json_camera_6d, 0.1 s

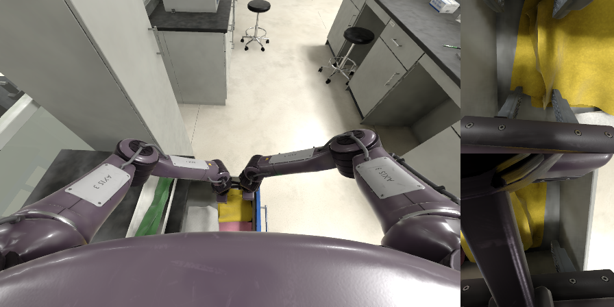R 77 183 842, 0 39 92, 4 -92 39, 44. L -35 210 870, 1 45 89, -4 89 -45, 47. Base. Head 0 58. Camera 1531, 0 -53 -85
{"right": {"position": [0.077, 0.183, 0.842], "rotation": [-0.999, -0.034, 0.014, 0.037, -0.920, 0.391], "gripper": 0.044}, "left": {"position": [-0.035, 0.210, 0.870], "rotation": [0.999, 0.034, -0.023, -0.041, 0.892, -0.449], "gripper": 0.047}, "base": [0.000, 0.000, 0.000], "head": [0.000, 1.011]}

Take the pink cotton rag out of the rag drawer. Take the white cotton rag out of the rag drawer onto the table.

{"right": {"position": [0.075, 0.177, 0.829], "rotation": [-0.999, -0.034, 0.015, 0.037, -0.919, 0.392], "gripper": 0.044}, "left": {"position": [-0.036, 0.205, 0.871], "rotation": [0.999, 0.035, -0.022, -0.041, 0.903, -0.427], "gripper": 0.047}, "base": [0.000, 0.000, 0.000], "head": [0.001, 1.011]}
